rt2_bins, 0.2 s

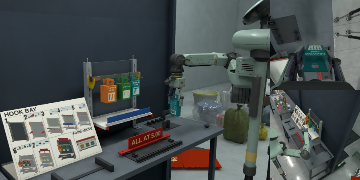R 595 41 204, 0 -1 -100, -98 18 0, 65. Base. Camera -335 1268 575, 71 -68 -19, -69 -72 0

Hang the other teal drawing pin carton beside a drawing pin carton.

0 144 147 144 129 128 68 125 128 128 128
